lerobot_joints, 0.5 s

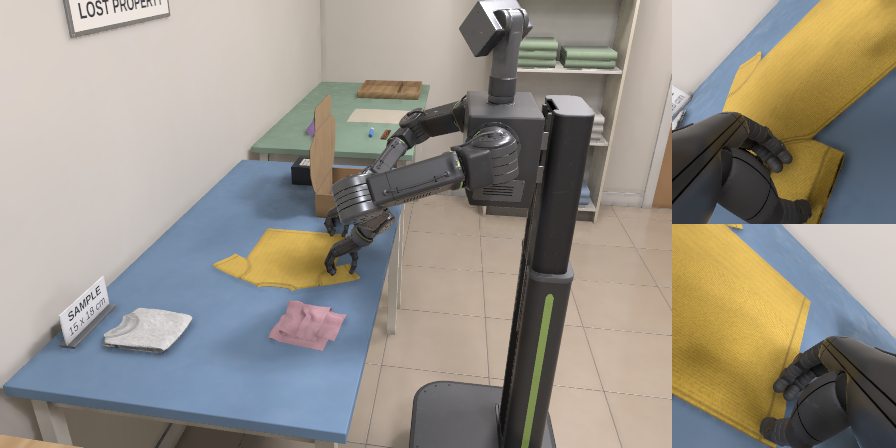R joints 63 49 -99 110 20 -65 92, 492 -184 14, 1 0 -100, 99 -13 1, 24, tips 12 21 104, 17 58 105, 4 58 105, -11 59 102, -23 60 92. L joints 79 23 -123 113 24 -73 116, 435 44 14, 1 0 -100, -100 -1 -1, 35, tips 12 -15 104, 17 -64 105, 4 -63 105, -10 -64 102, -23 -65 91. Torso joints 754. Base. Camera 183 1440 821, 17 -89 -42, -98 -19 -1
{"right_j1.pos": 62.5, "right_j2.pos": 48.7, "right_j3.pos": -99.3, "right_j4.pos": 109.8, "right_j5.pos": 20.5, "right_j6.pos": -64.8, "right_j7.pos": 92.1, "right_grip.pos": 30, "right_thumb_x.pos": 12.1, "right_thumb_y.pos": 20.8, "right_thumb_z.pos": 104.4, "right_index_x.pos": 17.5, "right_index_y.pos": 57.6, "right_index_z.pos": 105.4, "right_middle_x.pos": 3.6, "right_middle_y.pos": 57.9, "right_middle_z.pos": 105.2, "right_ring_x.pos": -10.7, "right_ring_y.pos": 58.8, "right_ring_z.pos": 102.0, "right_little_x.pos": -22.9, "right_little_y.pos": 59.9, "right_little_z.pos": 91.9, "left_j1.pos": 78.9, "left_j2.pos": 22.6, "left_j3.pos": -123.2, "left_j4.pos": 112.9, "left_j5.pos": 24.2, "left_j6.pos": -73.4, "left_j7.pos": 116.3, "left_grip.pos": 44, "left_thumb_x.pos": 12.3, "left_thumb_y.pos": -15.3, "left_thumb_z.pos": 104.5, "left_index_x.pos": 17.2, "left_index_y.pos": -63.6, "left_index_z.pos": 105.4, "left_middle_x.pos": 3.6, "left_middle_y.pos": -63.1, "left_middle_z.pos": 105.3, "left_ring_x.pos": -10.3, "left_ring_y.pos": -64.2, "left_ring_z.pos": 101.9, "left_little_x.pos": -22.9, "left_little_y.pos": -65.4, "left_little_z.pos": 91.3, "t1.pos": 754.3, "forward.pos": 0.0, "left.pos": 0.0, "turn_left.pos": 0.0}

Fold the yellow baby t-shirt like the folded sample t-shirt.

{"right_j1.pos": 62.4, "right_j2.pos": 48.3, "right_j3.pos": -99.3, "right_j4.pos": 108.8, "right_j5.pos": 20.8, "right_j6.pos": -64.2, "right_j7.pos": 91.8, "right_grip.pos": 18, "right_thumb_x.pos": 12.6, "right_thumb_y.pos": 25.9, "right_thumb_z.pos": 104.4, "right_index_x.pos": 17.4, "right_index_y.pos": 52.7, "right_index_z.pos": 105.3, "right_middle_x.pos": 3.8, "right_middle_y.pos": 53.7, "right_middle_z.pos": 105.0, "right_ring_x.pos": -10.7, "right_ring_y.pos": 53.8, "right_ring_z.pos": 102.0, "right_little_x.pos": -22.9, "right_little_y.pos": 54.9, "right_little_z.pos": 91.8, "left_j1.pos": 78.8, "left_j2.pos": 22.6, "left_j3.pos": -123.1, "left_j4.pos": 112.1, "left_j5.pos": 24.4, "left_j6.pos": -72.8, "left_j7.pos": 116.0, "left_grip.pos": 31, "left_thumb_x.pos": 12.7, "left_thumb_y.pos": -20.3, "left_thumb_z.pos": 104.4, "left_index_x.pos": 18.0, "left_index_y.pos": -58.0, "left_index_z.pos": 105.4, "left_middle_x.pos": 2.9, "left_middle_y.pos": -58.0, "left_middle_z.pos": 105.2, "left_ring_x.pos": -10.3, "left_ring_y.pos": -59.2, "left_ring_z.pos": 101.9, "left_little_x.pos": -22.9, "left_little_y.pos": -59.4, "left_little_z.pos": 91.3, "t1.pos": 753.9, "forward.pos": 0.0, "left.pos": -0.1, "turn_left.pos": 0.0}
